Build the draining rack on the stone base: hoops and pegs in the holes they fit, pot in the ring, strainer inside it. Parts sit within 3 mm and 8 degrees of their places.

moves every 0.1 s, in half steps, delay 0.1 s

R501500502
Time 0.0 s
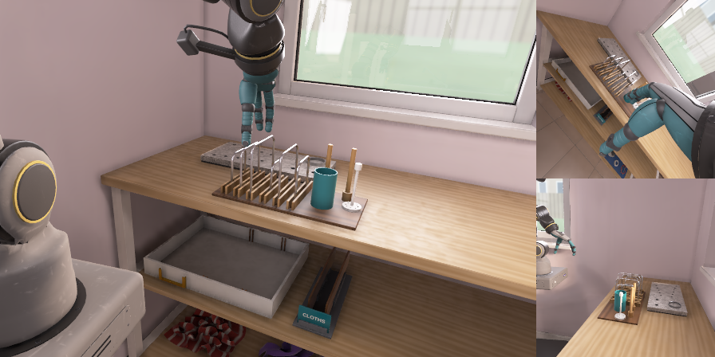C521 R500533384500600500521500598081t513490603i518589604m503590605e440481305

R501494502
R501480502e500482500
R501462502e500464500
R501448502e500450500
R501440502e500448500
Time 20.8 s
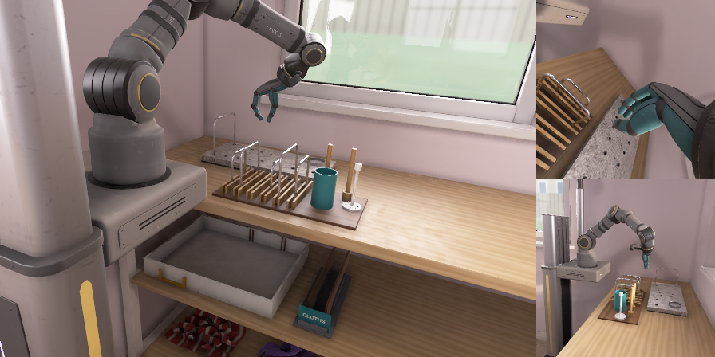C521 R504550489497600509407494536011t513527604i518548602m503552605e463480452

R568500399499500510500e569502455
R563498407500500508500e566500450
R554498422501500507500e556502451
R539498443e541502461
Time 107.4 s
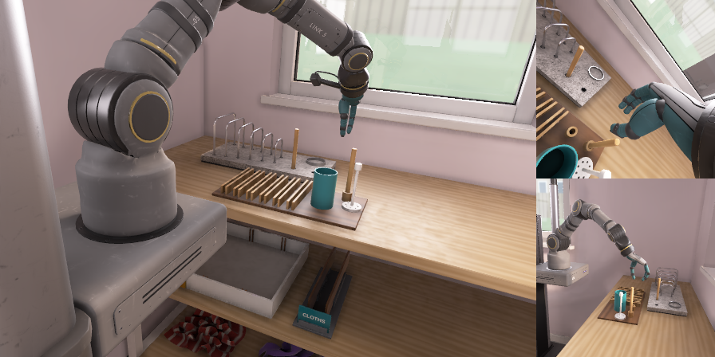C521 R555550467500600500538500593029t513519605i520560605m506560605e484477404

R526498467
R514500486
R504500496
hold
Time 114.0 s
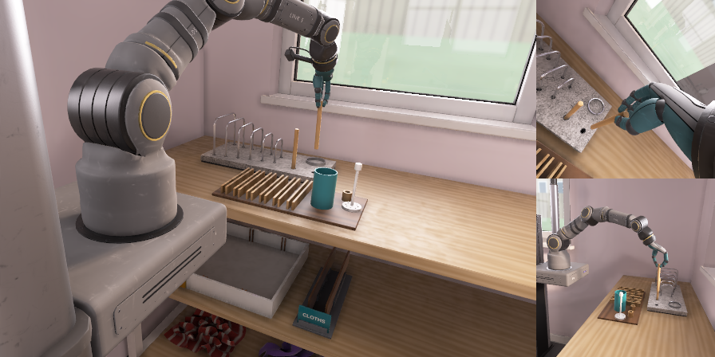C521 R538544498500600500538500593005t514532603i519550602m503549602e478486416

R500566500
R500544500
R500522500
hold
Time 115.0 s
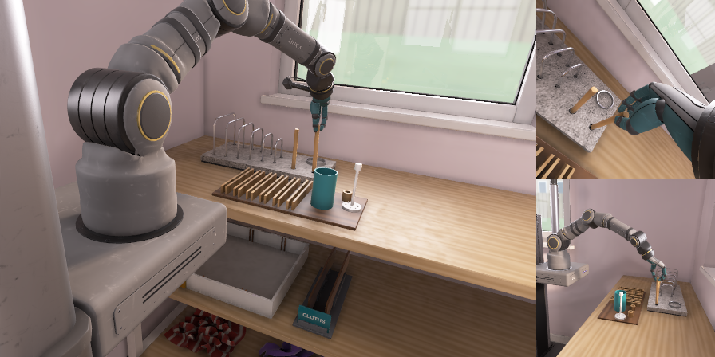C521 R539556498500600500538500593005t514532603i519550602m503549602e479488418

R501506501
R501508501
R500508500
R500510500
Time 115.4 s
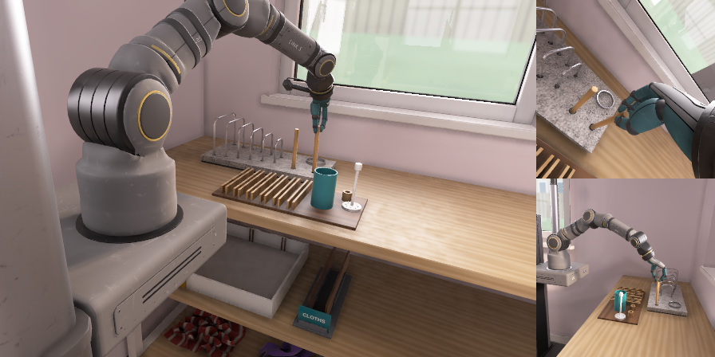C521 R539557498500600500538500593005t514532603i519550602m503549602e480489418

R500510500
hold
hold
hold
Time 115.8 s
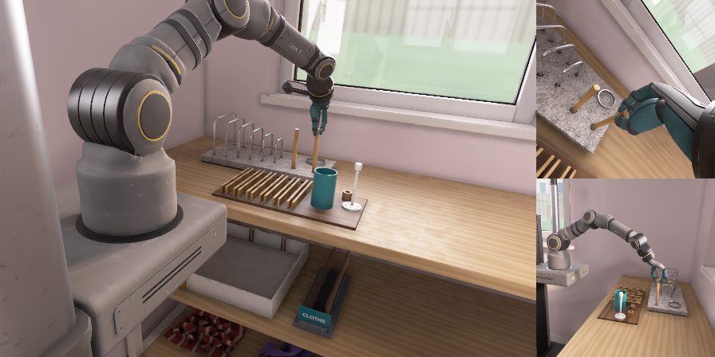C521 R539559498500600500538500593005t514532603i519550602m503549602e480489418

R504506504
R509512508
R509516508
R506516503e502516510
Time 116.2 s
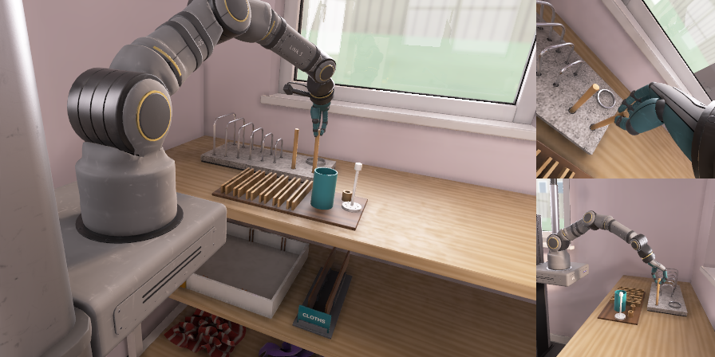C521 R540561499500600500538500593005t514532603i519550602m503549602e481492419

R503510500
hold
hold
hold
Rt499497500i499502500m500502500
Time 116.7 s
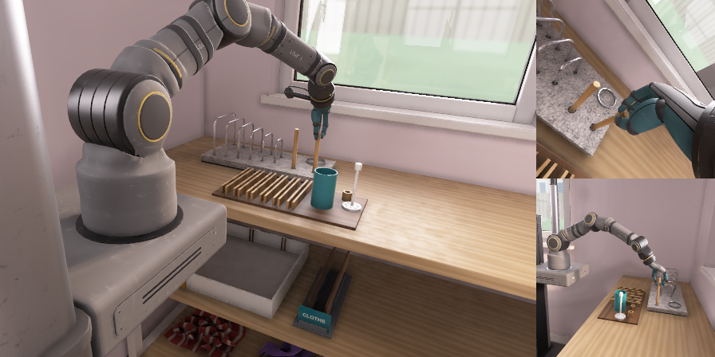C521 R540562499500600500538500593005t514532603i519550602m503549602e481493420

Rt499495501
hold
Rt499495501i500502500m501502500
Rt499495501i500503501m500503501
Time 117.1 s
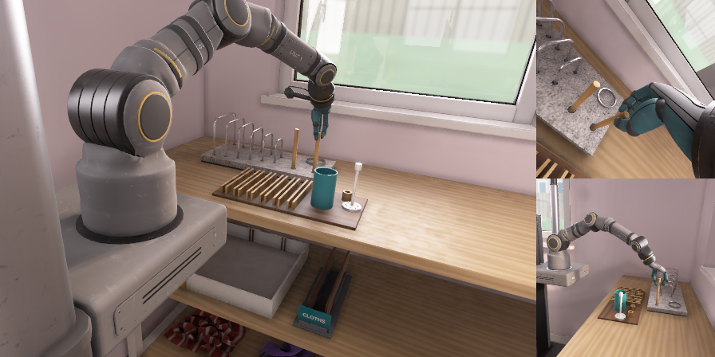C521 R540562499500600500538500593011t513528603i518552602m503551602e481493420

hold
Ri500501500m500503501
Rt499498500i500499500m500502501
hold
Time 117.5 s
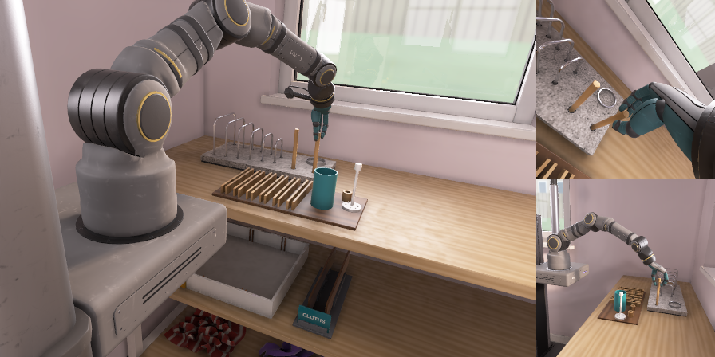C521 R540562499500600500538500593018t512524604i518554603m503554603e481493420

Rt500498500
hold
Rm500500501
hold
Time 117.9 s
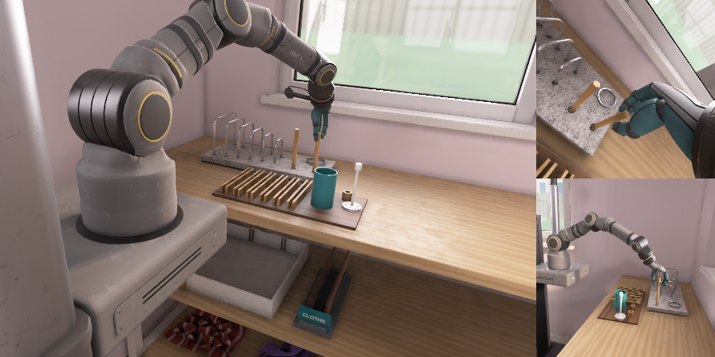C521 R540562499500600500538500593019t512522604i518553603m503555603e481493420

R500496500t500495500i502508502m502506502
R500484500t500490500i502513502m502511501
R500468497t500485501i502518502m502516501
R501446484t501482500i501518500m501518500
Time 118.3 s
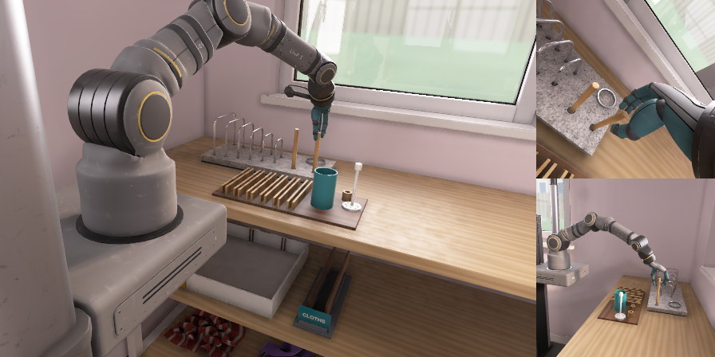C521 R540560499500600500538500593038t512514604i520565605m505565605e480492419

R502434463t501484500i500516500m500516500
R503446431
R504468401t500494500i500505500
R504488384
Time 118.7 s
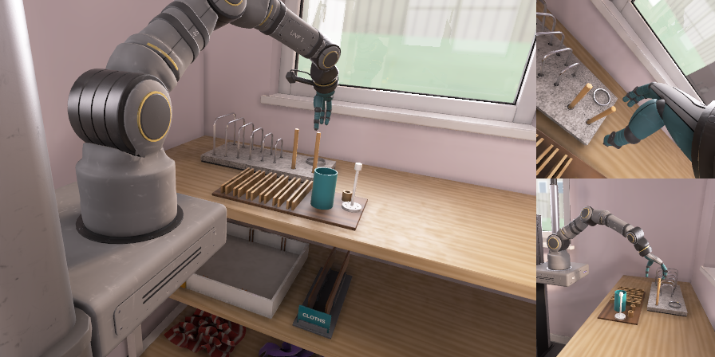C521 R540551489500600501538499593069t513499604i520580605m505580605e478482412

R504494378
R504498378
R504498381
R504498392
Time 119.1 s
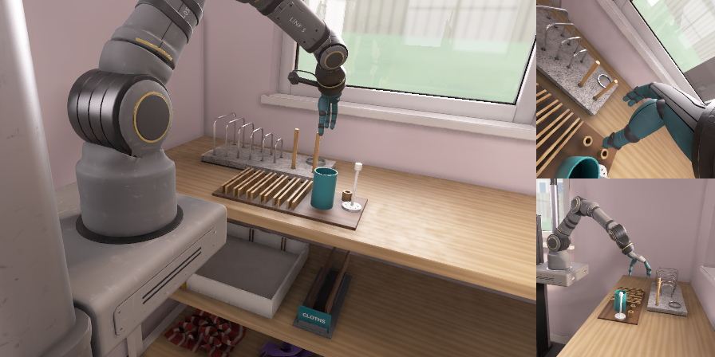C521 R541550468501600501538499593070t513498605i520581605m505581605e476471399

R503498408
R503498431
R502500452
R501500476
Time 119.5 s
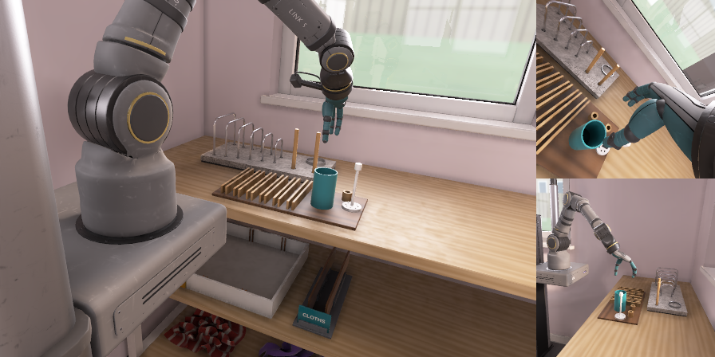C521 R541549454500600501538499593070t513498605i520581605m505581605e475467392

R501500490
hold
hold
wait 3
R500518500
